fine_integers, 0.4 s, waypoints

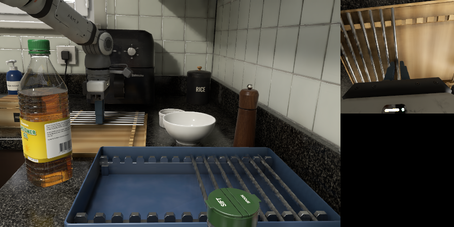R 418 623 951, 0 0 -100, -3 -100 0, 14. Base. Camera 548 -226 1199, 10 96 -26, 100 -9 3
41804,62323,95079,-31395,449,49,1414,0,0,0

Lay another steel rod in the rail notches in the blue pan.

41733,62327,93626,-31389,446,38,1414,2,0,0
